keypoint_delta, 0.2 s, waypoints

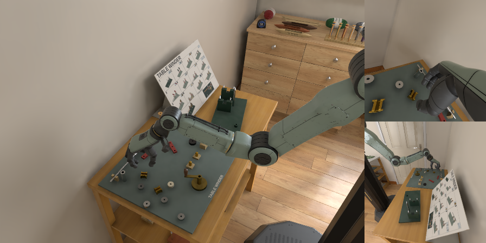R -178 899 762, 0 100 0, -100 0 7, 43, tips 20 25 148, 30 87 150, 8 87 150, -13 48 80. Base. Camera 976, -1 66 75, 100 2 0

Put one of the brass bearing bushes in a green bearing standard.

R498530489t500500500i500500500m500500500r501500500 B500500499
